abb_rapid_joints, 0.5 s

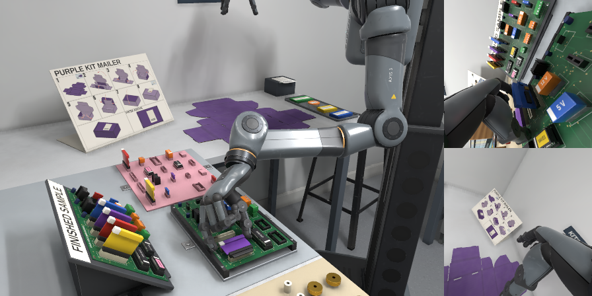R joints 49 74 -17 116 -110 93 -136, 508 -196 1239, 0 0 -100, 100 0 0, 96, tips 17 -13 122, 29 106 123, 6 107 125, -18 107 121. L joints -12 13 26 97 -33 -68 25, 308 653 894, -41 42 -81, -61 -79 -10, 37, tips 17 -10 124, 27 -83 125, 6 -44 75, -13 -40 67. Torso joints 754. Base. Camera 159 1225 1342, 26 -88 -41, -96 -28 0
T_ROB_R: MoveAbsJ [49.4,74.0,-17.5,116.3,-109.6,93.1,-136.3], vmax, fine, tool0;
T_ROB_R: g_MoveTo 96.0;
T_ROB_R: Set_thumb [16.8,-12.7,121.9];
T_ROB_R: Set_index [29.1,106.0,123.5];
T_ROB_R: Set_middle [5.6,107.0,124.6];
T_ROB_R: Set_ring [-18.0,106.8,121.1];
T_ROB_L: MoveAbsJ [-12.4,13.3,25.6,97.1,-32.9,-67.8,24.8], vmax, fine, tool0;
T_ROB_L: g_MoveTo 37.3;
T_ROB_L: Set_thumb [16.8,-9.6,123.9];
T_ROB_L: Set_index [26.9,-83.2,125.2];
T_ROB_L: Set_middle [5.6,-43.7,74.6];
T_ROB_L: Set_ring [-13.1,-40.1,66.6];
Set_torso [754.2];
Set_base [0.0,0.0,0.0];

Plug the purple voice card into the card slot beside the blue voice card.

T_ROB_R: MoveAbsJ [49.4,74.0,-17.4,116.3,-109.5,93.1,-136.3], vmax, fine, tool0;
T_ROB_L: MoveAbsJ [-12.5,13.1,26.8,99.3,-30.0,-68.3,23.5], vmax, fine, tool0;
T_ROB_L: g_MoveTo 17.9;
T_ROB_L: Set_thumb [17.7,-17.9,122.9];
T_ROB_L: Set_index [26.0,-72.3,123.8];
T_ROB_L: Set_middle [5.6,-43.7,72.7];
T_ROB_L: Set_ring [-13.1,-40.1,64.6];
